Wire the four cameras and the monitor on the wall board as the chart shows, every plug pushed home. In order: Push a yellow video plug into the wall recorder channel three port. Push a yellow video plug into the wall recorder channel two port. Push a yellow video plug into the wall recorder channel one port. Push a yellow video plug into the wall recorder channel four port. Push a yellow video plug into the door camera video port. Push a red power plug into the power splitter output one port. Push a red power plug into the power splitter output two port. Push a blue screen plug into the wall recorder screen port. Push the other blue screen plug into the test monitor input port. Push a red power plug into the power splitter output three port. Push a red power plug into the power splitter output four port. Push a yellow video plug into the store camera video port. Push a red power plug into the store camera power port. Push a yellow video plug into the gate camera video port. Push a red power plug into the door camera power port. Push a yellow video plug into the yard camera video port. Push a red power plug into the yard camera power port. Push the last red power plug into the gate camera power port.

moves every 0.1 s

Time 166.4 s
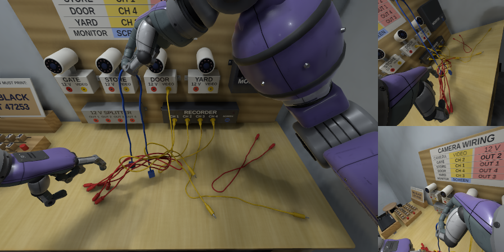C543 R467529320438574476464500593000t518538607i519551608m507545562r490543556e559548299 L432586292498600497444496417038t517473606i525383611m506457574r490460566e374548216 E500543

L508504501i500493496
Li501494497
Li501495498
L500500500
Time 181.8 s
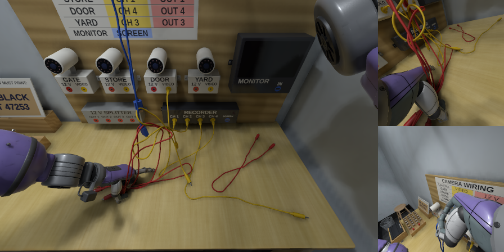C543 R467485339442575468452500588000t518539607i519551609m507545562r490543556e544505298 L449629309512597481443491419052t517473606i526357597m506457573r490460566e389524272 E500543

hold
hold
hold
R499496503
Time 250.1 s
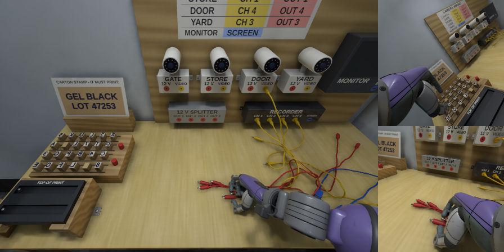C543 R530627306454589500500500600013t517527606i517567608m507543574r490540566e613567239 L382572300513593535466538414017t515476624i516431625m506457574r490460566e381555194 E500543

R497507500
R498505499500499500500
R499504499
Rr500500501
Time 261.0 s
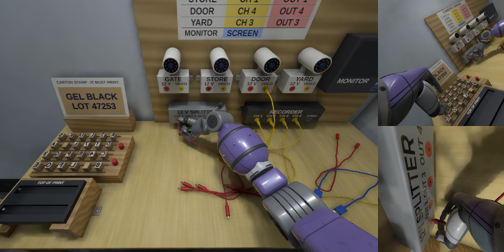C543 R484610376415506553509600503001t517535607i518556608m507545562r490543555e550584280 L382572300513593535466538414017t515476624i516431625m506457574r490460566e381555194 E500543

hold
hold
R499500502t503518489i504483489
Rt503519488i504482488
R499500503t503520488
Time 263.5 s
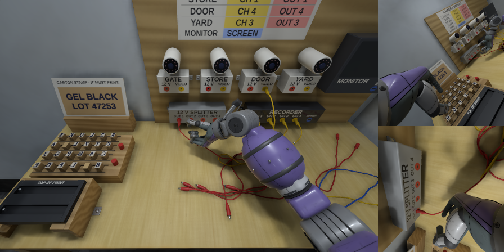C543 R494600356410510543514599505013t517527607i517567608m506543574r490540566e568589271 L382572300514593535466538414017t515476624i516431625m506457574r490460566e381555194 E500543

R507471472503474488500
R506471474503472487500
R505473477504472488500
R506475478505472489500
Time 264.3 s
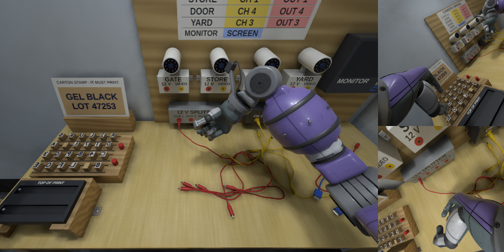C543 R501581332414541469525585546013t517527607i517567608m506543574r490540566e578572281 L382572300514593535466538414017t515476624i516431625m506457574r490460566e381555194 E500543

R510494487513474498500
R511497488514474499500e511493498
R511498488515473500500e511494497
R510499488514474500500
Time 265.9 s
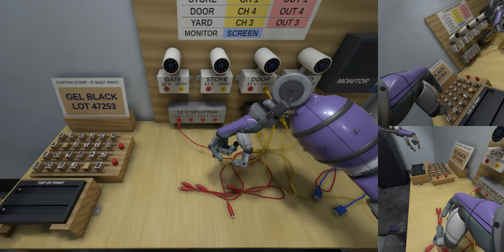C543 R522589309493585448415522548013t517527607i517567608m506543574r490540566e591570273 L382572300514593535466538414017t515476624i516431625m506457574r490460566e381555194 E500543

R507539488507473510500
R506543489505473511500
R505545490504474511500
R504541491504477510500
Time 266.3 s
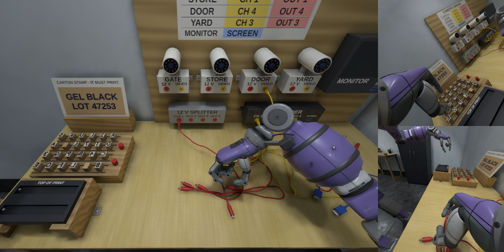C543 R525607304498588453401504512013t517527607i517567608m506543574r490540566e590577267 L382572300513593535466538414017t515476624i516431625m506457574r490460566e381555194 E500543

R503533494503485506500
R501524497501494503500
R501515499
R501506500501500500500
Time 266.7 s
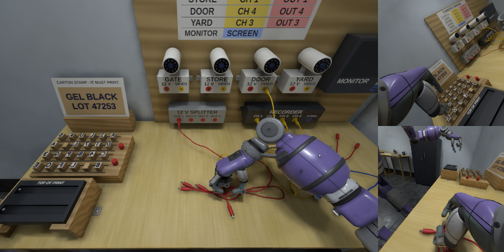C543 R525616303498589454400499503013t517527607i517567608m506543574r490540566e588581265 L382572300513593535466538414017t515476624i516431625m506457574r490460566e381555194 E500543

hold
R500500501
hold
R500500500
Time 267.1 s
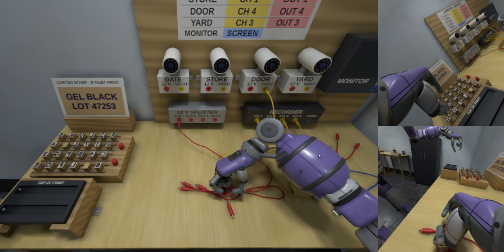C543 R525617303498589455400500503013t517527607i517567608m506543574r490540566e588581265 L382572300513593535466538414017t515476624i516431625m506457574r490460566e381555194 E500543

R500502499500499500500
R502510494501496500500
R503518489502494500500
R503521488502494499500
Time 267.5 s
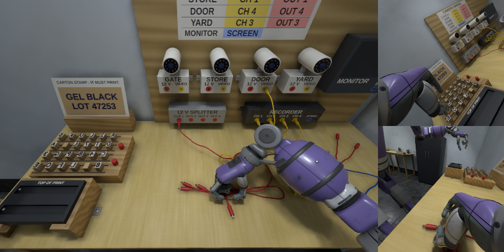C543 R526622300501590457400500496013t517527607i517567608m506543574r490540566e588582264 L382572300514593535466538414017t515476624i516431625m506457574r490460566e381555194 E500543

R502519490501495499500
R501517492501497500500
R501513494
R501508496
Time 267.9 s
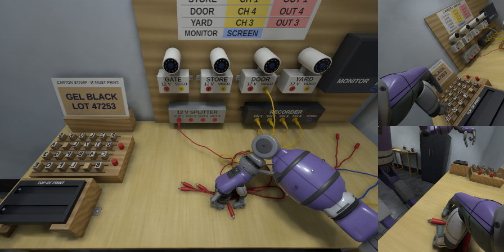C543 R527628297503591458400500493013t517527607i517567608m506543574r490540566e588584261 L382572300514593535466538414017t515476624i516431625m506457574r490460566e381555194 E500543

hold
hold
Rt500504500i501495500
hold
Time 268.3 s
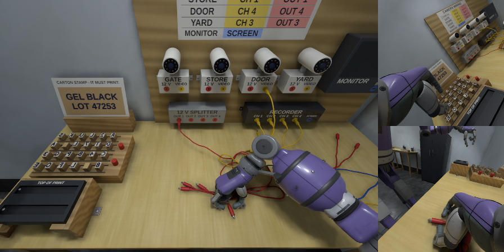C543 R527629297503591458400500493010t518529606i518565608m506543574r490540566e588584261 L382572300514593535466538414017t515476624i516431625m506457574r490460566e381555194 E500543

hold
Ri500495500
Rt499502500i500495500
Rt499502500i500495500
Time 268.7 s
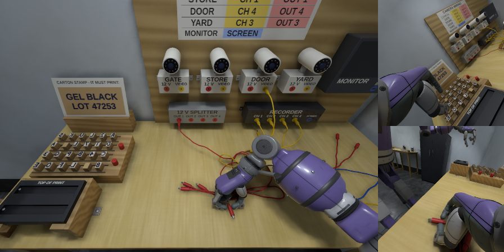C543 R527629297503591458400500493004t518532606i518559608m506543574r490540566e588584261 L382572300514593535466538414017t515476624i516431625m506457574r490460566e381555194 E500543

Rt500503500i501495500
Rt500504500i501495500
Rt500499500i500499500
Rt500504498i500496497m500500499r500500499
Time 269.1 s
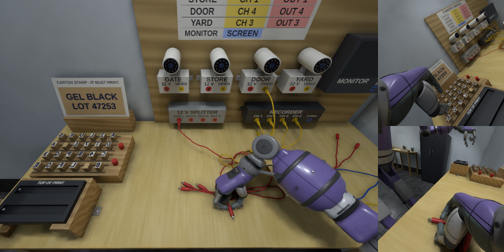C543 R527628297503591458400500493002t518533606i519557608m506543574r490540566e588584261 L382572300514593535466538414017t515476624i516431625m506457574r490460566e381555194 E500543

Rt500508496i501492495m500500497r500500497
Rt501512495i502489494
Rm500500497r500500497
Rm500500497r500500497
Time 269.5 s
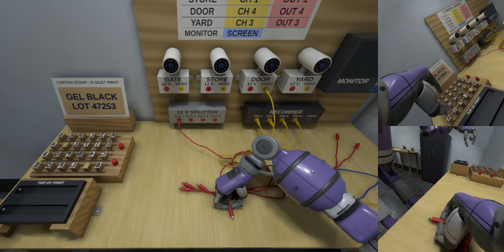C543 R527629297503591458400500493000t518535606i519555607m506544571r490540563e588584261 L382572300514593535466538414017t515476624i516431625m506457574r490460566e381555194 E500543

Rt501511495m500500497
R500501500m500500497r500500497
Rm500500497
Ri502489494m500500497r500501497
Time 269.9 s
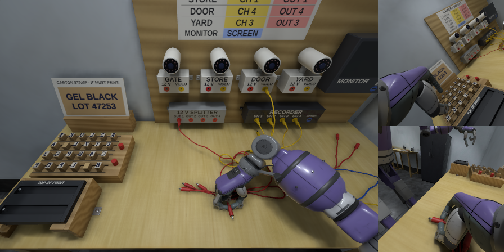C543 R527629297503591458400500493000t518535606i519556607m506544568r490540560e588584261 L382572300514593535466538414017t515476624i516431625m506457574r490460566e381555194 E500543

R500496500
R500488500m500500497r500501497
R500480500t501510495i499491495r500501498
R500476500t501506497i497494497m500501498r500501498
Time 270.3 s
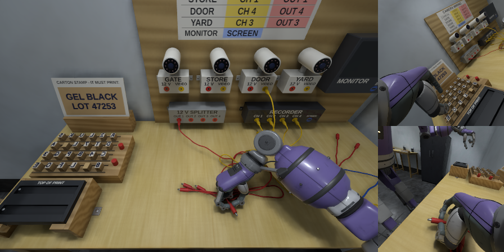C543 R527623297503591458400500493000t517535607i522555608m506544564r490542557e589583261 L382572300514593535466538414017t515476624i516431625m506457574r490460566e381555194 E500543

R500480500t501505497i497495497m500501498r500501499
Rr500501499
R500498500
hold
hold
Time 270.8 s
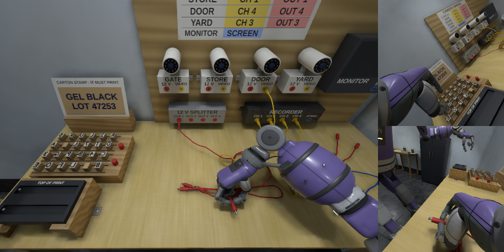C543 R527619297503591458400500493001t517534606i519555608m506545562r490543556e590582262 L382572300514593535466538414017t515476624i516431625m506457574r490460566e381555194 E500543

R492500500500506500500
R482501499500512500500
R473502498500519500500
R467502497500524500500
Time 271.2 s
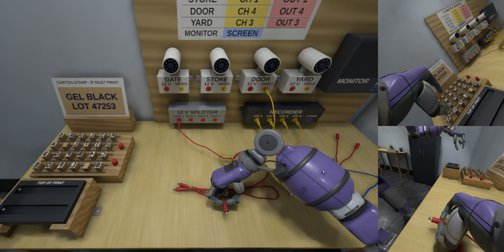C543 R520619296496590458400501510001t517534606i519555608m506545562r490543556e590584259 L382572300514593535466538414017t515476624i516431625m506457574r490460566e381555194 E500543

R464502497500526500500t500506497i501494497
R462501498500526501500t500507497i501493496
R462500500500527501500t501508496i502492495
R462500501500528501500t501509496i502491495
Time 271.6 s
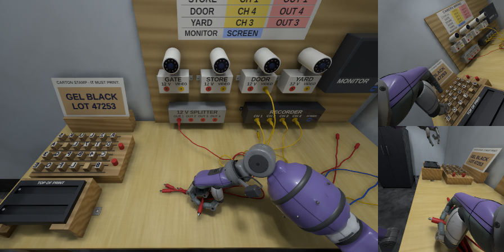C543 R503620296480590462412501547001t517534606i519555608m506545562r490543556e586590253 L382572300513593535466538414017t515476624i516431625m506457574r490460566e381555194 E500543

R462500503500528501500t501511495i502490494
R462499504500528501500t501512494i502489494
R462499505500528501500
R464498507499529501500
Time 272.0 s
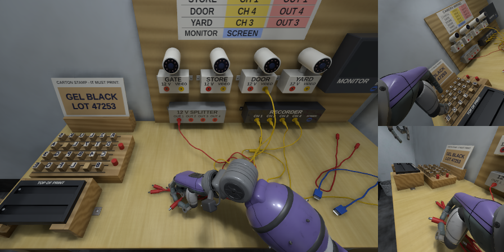C543 R486619298465590473440500580000t517535606i519555608m506545562r490543556e574599248 L382572300513593535466538414017t515476624i516431625m506457574r490460566e381555194 E500543

R467497510498529500500
R470496514496529500500
R477495520493529499500e461505510
R484494524491528499500e474495528
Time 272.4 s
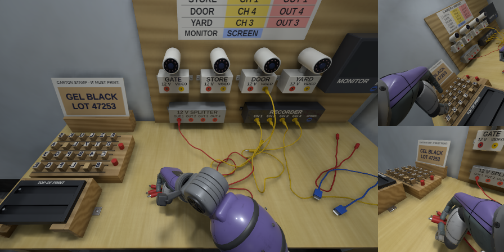C543 R474618303456588484473504596000t517535606i519555608m506545562r490543556e556604246 L382572300513593535466538414017t515476624i516431625m506457574r490460566e381555194 E500543

R489493527491527499500e479490534
R491492527491525499500e480488533
R494494521493518499500e485488527
R496496514495512499500e489492516
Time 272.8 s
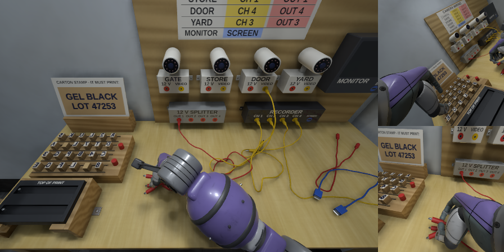C543 R468614315452587490513519597000t517535606i519555608m506545562r490543556e547599259 L382572300513593535466538414017t515476624i516431625m506457574r490460566e381555194 E500543

R499498507498506500500t500510495i502490494
R499499502499502500500t499506497i501493496
Rt499505498i501494497
R500500500
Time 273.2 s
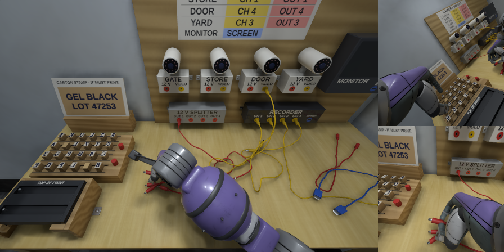C543 R468614317452587490519521596001t516534607i519555608m506545562r490543556e545599261 L382572300513593535466538414017t515476624i516431625m506457574r490460566e381555194 E500543

hold
Ri501494496
hold
R500499501500501500500
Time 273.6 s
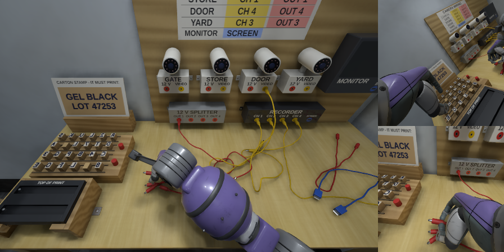C543 R468614317452587490519521596001t515534607i519555608m506545562r490543556e545599261 L382572300513593535466538414017t515476624i516431625m506457574r490460566e381555194 E500543

R502492503497504501500e500496509
R504483505492508503500e500490518
R506474508488514505500e498484525
R508467512485518506500t501506497i501493496e497479529
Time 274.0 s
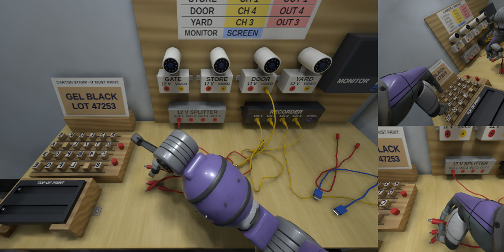C543 R469607319446583488530532590001t515534607i519555608m506545562r490543556e545594268 L382572300514593535466538414017t515476624i516431625m506457574r490460566e381555194 E500543

R511469515483519508500t502507496i502492495e502477529
R514475519483520510500t502508496i502491495e510478526
R518485524484520512500i502492495e519482520
R522493528486520515500e526485514
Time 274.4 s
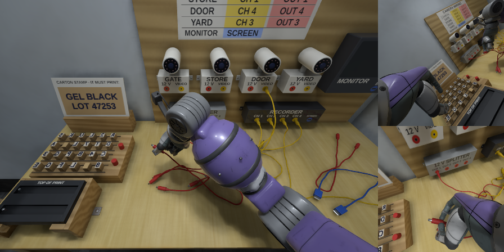C543 R475596327431571487547558567001t516534607i520555608m506545562r490543556e549585279 L382572300514593535466538414017t515476624i516431625m506457574r490460566e381555194 E500543

R523498530487520516500t501510495i501491494e530487508
R523500530487520516500t501511495i501490494e524491504
R523502531487521516500t501507497i501493496e514498499
R523503531488521516500t501508496i501492495
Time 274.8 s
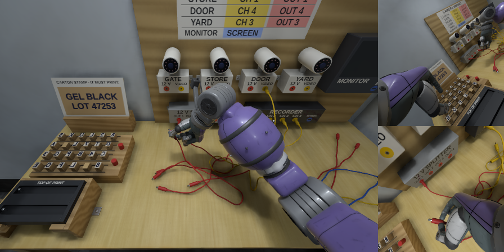C543 R484594341414551498546580538001t516534607i519555608m506545562r490543556e558582281 L382572300514593535466538414017t515476624i516431625m506457574r490460566e381555194 E500543

R522503529488520516500t501509495i501491494
R520504526488520516500t502511495i502490494
R517507522489520517500t502512494i503488493
R514510519491521518500i501489493
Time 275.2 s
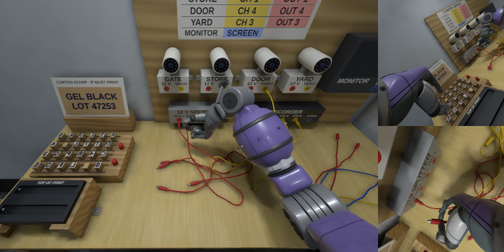C543 R492596354406529519531595509000t515535607i523554608m506545562r490543556e559584278 L382572300514593535466538414017t515476624i516431625m506457574r490460566e381555194 E500543

R510516517492519517500i498491494e504510488
R508521517493517516500i503489492e505507490
R505524519496511510500e500502497
R501527520499505504500e498495506
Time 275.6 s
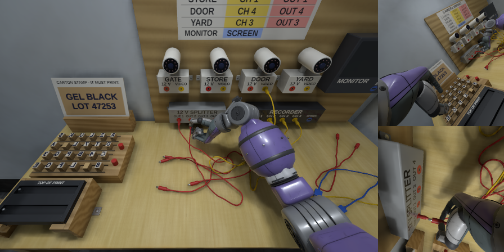C543 R496604363409511539510599494000t515535606i519555608m506545562r490543556e559588275 L382572300513593535466538414017t515476624i516431625m506457574r490460566e381555194 E500543

R500521519t502510495i502489493e497492510
R501515516t502511495e494492510
R500507509
R500502504t502508496i498493496
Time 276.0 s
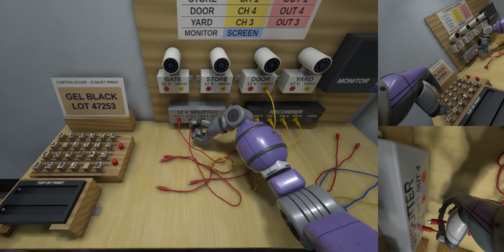C543 R496610369409510540509599494000t515535607i523554608m506545562r490543556e557584279 L382572300513593535466538414017t515476624i516431625m506457574r490460566e381555194 E500543

R500501501t502505498i496496498
Rt503505497
Ri499495496
Ri501494496
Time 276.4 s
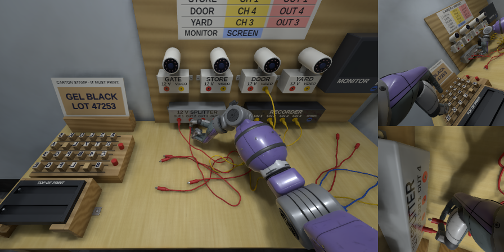C543 R496611370409511540509599494001t516534607i519555609m506545562r490543556e557584279 L382572300513593535466538414017t515476624i516431625m506457574r490460566e381555194 E500543

hold
R500500500499501500500t501506497
R500500503495500500500t501507497i501492496
R499501506491499501500
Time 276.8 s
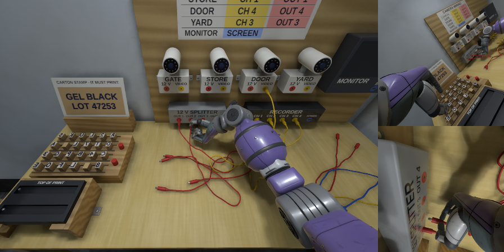C543 R496611370409512540509599491001t517534606i519555608m506545562r490543556e556583280 L382572300513593535466538414017t515476624i516431625m506457574r490460566e381555194 E500543

R499500508492500501500
R500500508495500500500i502492495
R501499507
R501499506
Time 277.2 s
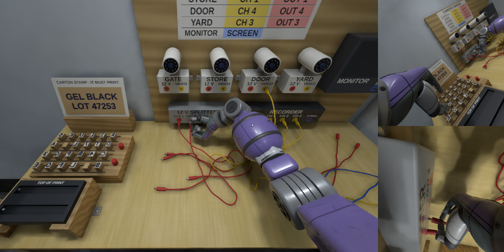C543 R495611373409515539508598483001t516534607i519555608m506545562r490543556e553578285 L382572300513593535466538414017t515476624i516431625m506457574r490460566e381555194 E500543

R501499504
R501499503t502509496i501491495
Rt502510495i501490494
Rt502512494i501489492
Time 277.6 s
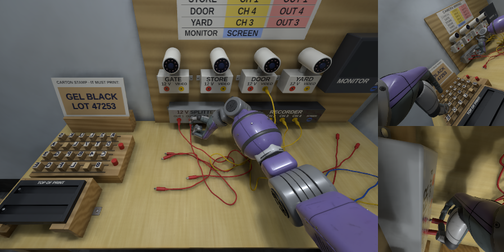C543 R496611374409515539508598483000t516534607i520555608m506545562r490543556e553577286 L382572300513593535466538414017t515476624i516431625m506457574r490460566e381555194 E500543

Rt503515492i502486490
R501500502t503518490i502483488
Rt504519489i503482487
R501501502
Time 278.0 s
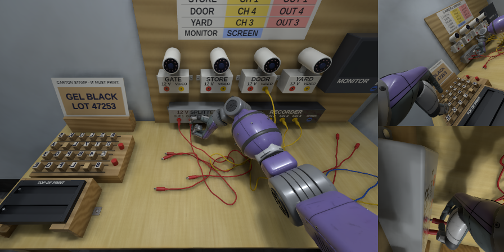C543 R496611374409515539508598483000t515535606i519555608m506545562r490543556e553577286 L382572300513593535466538414017t515476624i516431625m506457574r490460566e381555194 E500543

R501501504
R501500505
R501499506
R501499507
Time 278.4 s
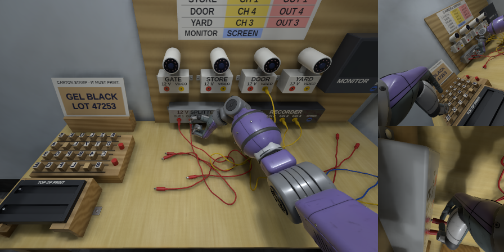C543 R496611375409515539509598483000t514535606i519555608m506545562r490543556e552576287 L382572300514593535466538414017t515476624i516431625m506457574r490460566e381555194 E500543

R501499507
R501499506
hold
hold
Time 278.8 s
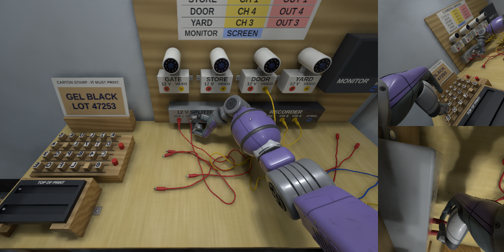C543 R496611376409515539509598483000t514535606i519555608m506545562r490543556e551574288 L382572300514593535466538414017t515476624i516431625m506457574r490460566e381555194 E500543

hold
hold
hold
hold
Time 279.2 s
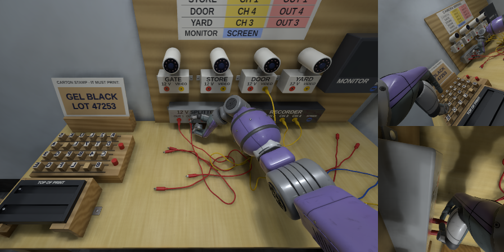C543 R496611376409515539509598483000t514535606i519555608m506545562r490543556e551574288 L382572300514593535466538414017t515476624i516431625m506457574r490460566e381555194 E500543

hold
hold
R500499502500500500500t504514493i503486490
R500500500t501505498i501495497
Rt500499500i500501500
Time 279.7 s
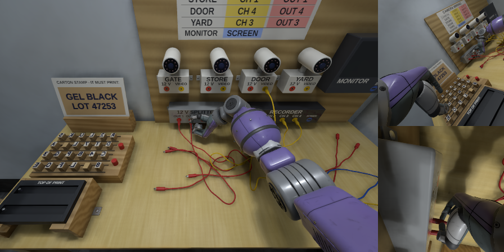C543 R496611376409515539509598482000t514535606i519555608m506545562r490543556e551575288 L382572300514593535466538414017t515476624i516431625m506457574r490460566e381555194 E500543

R501500499t500499500
R507499495t500498500i500502500
R513497489499500500500t500497500i500502500
R518492481t500494501i499507500m500500502r500499502
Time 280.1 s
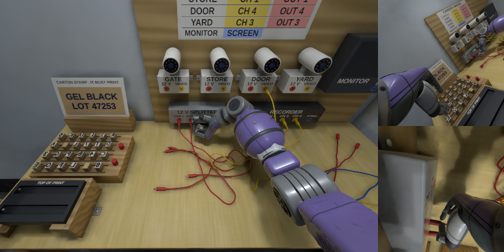C543 R498610374409515539509598482003t514533606i519557608m506545562r490543556e555577285 L382572300514593535466538414017t515476624i516431625m506457574r490460566e381555194 E500543

R518486473t501493501i498509500m500499506r500499505
R517477466501497499500t503496500i499507499m500499509r500497506
R514469464503493497500m500499507r500498507
R510462467505486494500m500500506r500499505e527495494
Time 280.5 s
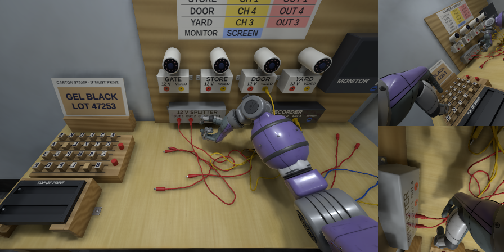C543 R506600360408517535512598484013t516527607i517566608m506543570r490540562e567584276 L382572300514593535466538414017t515476624i516431625m506457574r490460566e381555194 E500543

R507455472508479491500r500500504
R505450475509475488500
R504451477509474488500
R504452478510472488500m500500501e513466519
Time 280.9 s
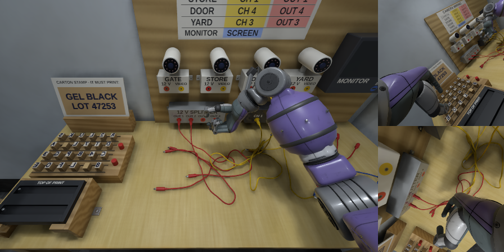C543 R509583348404528511528596501013t517527607i517567607m506543574r490540566e574575281 L382572300514593535466538414017t515476624i516431625m506457574r490460566e381555194 E500543

R504457479511473489500e520459517
R505462481512473490500e523456513
R506469483512473492500e522458508
R507475485513473494500e517465505
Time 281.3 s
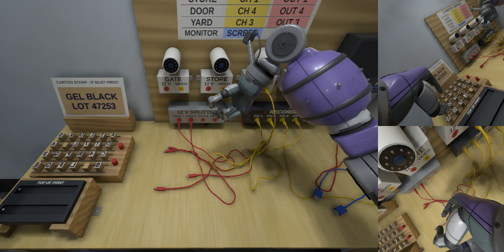C543 R511566338412544480537588530013t517527607i517567607m506543574r490540566e583557287 L382572300514593535466538414017t515476624i516431625m506457574r490460566e381555194 E500543

R508482487513473495500e510478502
R509489489513474497500
R510493491514473498500e509490497
R510497491514474498500e512489496
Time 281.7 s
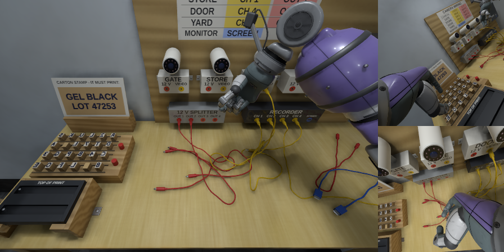C543 R516560331431557455521575563013t517527607i517567607m506543574r490540566e588550287 L382572300514593535466538414017t515476624i516431625m506457574r490460566e381555194 E500543

R510498491514474499500e510493495
R509499491514473499500e507498495
R509498492514473499500
R509499491514473499500
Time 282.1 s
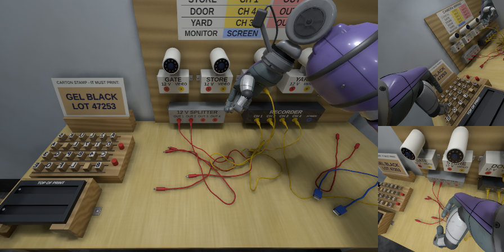C543 R520560328450567446496561579013t517527607i517567607m506543574r490540566e591548285 L382572300514593535466538414017t515476624i516431625m506457574r490460566e381555194 E500543

R510498490514474500500
R510499490514473500500
R509501490514474499500
R509506489514474500500
